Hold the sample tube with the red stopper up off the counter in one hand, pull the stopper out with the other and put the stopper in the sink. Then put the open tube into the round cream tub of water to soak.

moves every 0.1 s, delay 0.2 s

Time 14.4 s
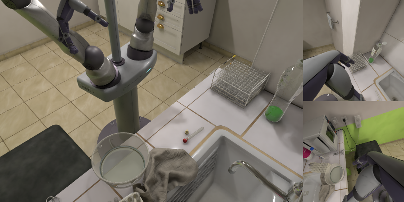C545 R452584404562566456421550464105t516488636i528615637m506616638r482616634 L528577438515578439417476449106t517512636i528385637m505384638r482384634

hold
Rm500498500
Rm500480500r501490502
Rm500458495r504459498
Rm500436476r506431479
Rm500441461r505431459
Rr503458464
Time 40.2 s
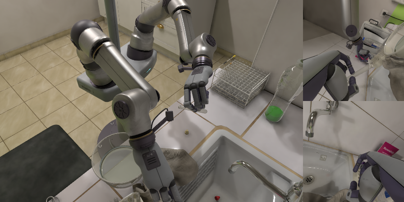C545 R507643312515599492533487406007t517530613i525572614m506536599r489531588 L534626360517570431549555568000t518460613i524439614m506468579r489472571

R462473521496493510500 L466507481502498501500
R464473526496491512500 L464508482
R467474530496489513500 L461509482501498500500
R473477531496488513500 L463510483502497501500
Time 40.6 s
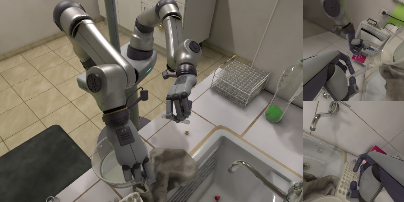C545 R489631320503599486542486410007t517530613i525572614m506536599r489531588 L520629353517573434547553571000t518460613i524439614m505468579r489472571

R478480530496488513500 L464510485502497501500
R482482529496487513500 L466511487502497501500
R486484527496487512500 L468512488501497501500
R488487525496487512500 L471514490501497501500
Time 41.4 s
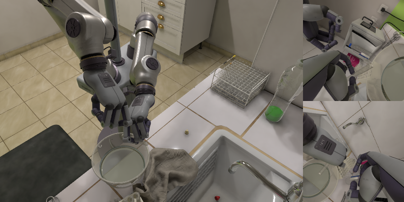C545 R469614344474591467575497434007t517530613i525572614m505536599r489531588 L490640342520577440539550577000t518460613i524439614m506468579r489472571

R482491517495489513500 L481527495503496501500
R476493514495490513500 L485531496504495501500
R471495511496492512500 L489533498504494501500
R470497508497496510500 L494530499504495500500
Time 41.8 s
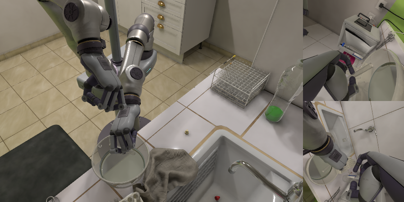C545 R462609352465581454585508449007t517530613i525572614m505536599r489531588 L481650340522580444534547581000t518460613i524439614m505468579r489472571

R471499505498499508500 L499525500503496500500
R477500504499500506500 L501518500502497501500
R483500502500500504500 L501513500502498500500t500494497i499506497
R491501501500500502500 L501507500t500498499i500502499
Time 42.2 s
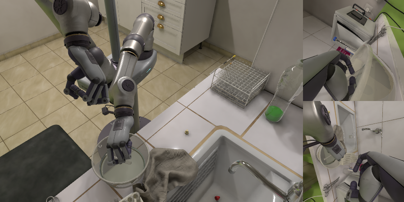C545 R450607355456573447587519455007t517530613i525572614m505536599r489531588 L478663340526583451527543586000t518460613i524439614m505468579r489472571

R497500500500501501500 L500502500t500501500i500499500
Lt501501500i500498500
R501500500 Lt501502499i500498499
Lt500503500i500498500
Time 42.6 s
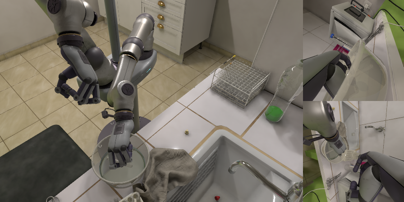C545 R445607356453571447586523454007t517530613i525572614m505536599r489531588 L478667341526584452526541587000t517461614i524438614m506468579r489472571

Lt500506500i501494499m500500503r500500503
Lt500507500i501492500m500498510r500499509
Li501494500m500498513r500499512
Lm500498513r500498512
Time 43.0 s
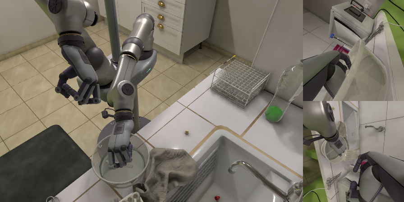C545 R445607356453571447586523454007t517530613i525572614m505536599r489531588 L478667341527584453526541587000t518464613i524435614m505468579r489472571

Lt499500500m500497509r500498508
Lm500498507r500499505
Lm500498504
Lr500500502
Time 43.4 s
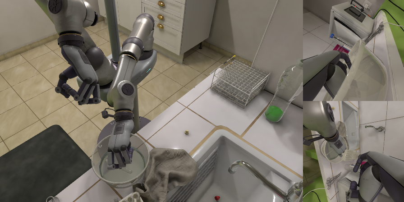C545 R445607356453571447586523454007t517530613i525572614m506536599r489531588 L478667341526584453526541587006t518469613i525429614m505466594r489470585

hold
Lm500500501
hold
hold
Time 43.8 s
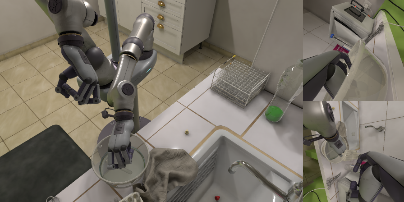C545 R445607356453571447586523454007t517530613i525572614m506536599r489531588 L478667341526584453526541587006t517469613i525429614m505464598r489470588

hold
hold
hold
hold
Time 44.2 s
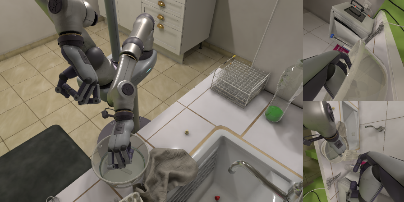C545 R445607356453571447586523454007t517530613i525572614m505536599r489531588 L478667341526584453526541587006t517469613i525429614m505464599r489470588

hold
hold
hold
hold
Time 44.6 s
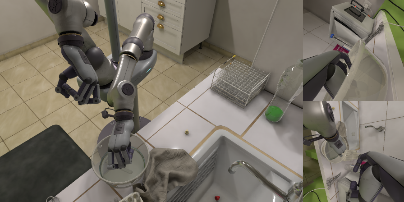C545 R445607356453571447586523454007t517530613i525572614m506536599r489531588 L478667341526584453526541587006t517469613i525429614m505464599r489470588

hold
hold
L499498500
L498490499499499499500
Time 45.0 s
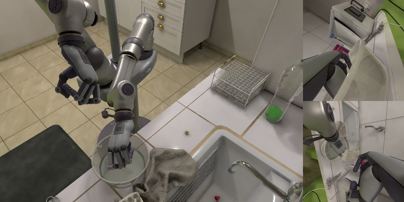C545 R445607356453571447586523454007t517530613i525572614m505536599r489531588 L478667341526584453526541587006t517469613i525429614m505464599r489470588

L497480499497499497500
L496470501497498495500
L497463505497497494500
L499462513499497493500
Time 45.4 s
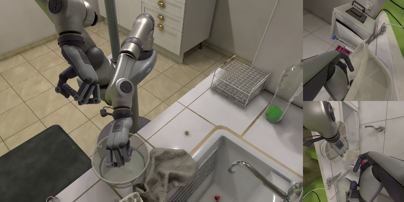C545 R445607356453571447586523454007t517530613i525572614m505536599r489531588 L477662340528582451526543587006t517469613i525429614m505464599r489470588

L502467520500498493500
L504473525501498494500
L505480527502498495500
L507482531502499496500
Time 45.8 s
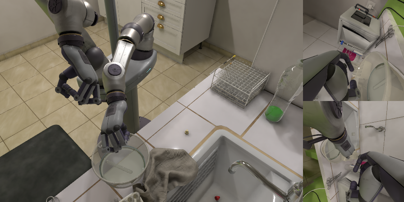C545 R445607356453571447586523454007t517530613i525572614m506536599r489531588 L478646345539578450526542587006t517469613i525429614m505464599r489470588

L510485534502499496500
L510487535501499496500
L510489535501500496500
L510490533500500497500
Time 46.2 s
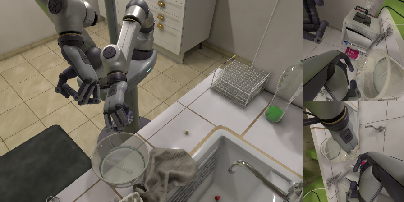C545 R445607356453571447586523454007t517530613i525572614m506536599r489531588 L481638358545575453528539588006t517469613i525429614m505464599r489470588

L509490530500500498500
L507492525500501499500
L506493520500501499500
L504497511
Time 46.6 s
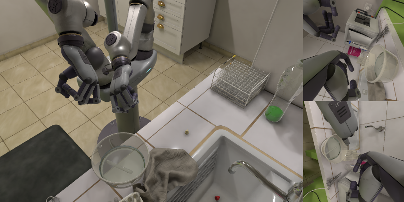C545 R445607356453571447586523454007t517530613i525572614m505536599r489531588 L485634371549573452529538588006t517469613i525429614m505464599r489470588

hold
hold
hold
hold
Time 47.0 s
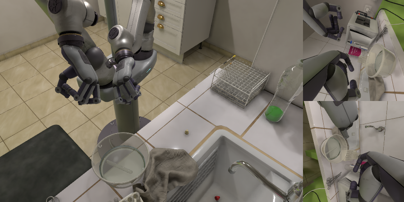C545 R445607356453571447586523454007t517530613i525572614m505536599r489531588 L487631378549572451531538587006t517469613i525429614m506464599r489470588

hold
hold
hold
hold
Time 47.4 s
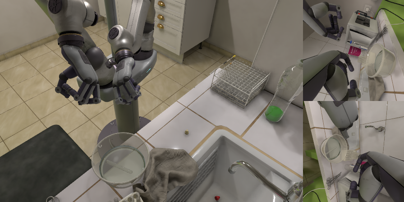C545 R445607356453571447586523454007t517530613i525572614m506536599r489531588 L487631378549572451531538587006t517469613i525429614m506464599r489470588

hold
hold
hold
hold
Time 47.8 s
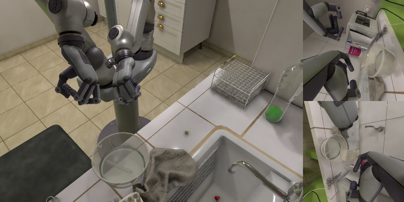C545 R445607356453571447586523454007t517530613i525572614m506536599r489531588 L487631378549572451531538587006t517469613i525429614m506464599r489470588

done
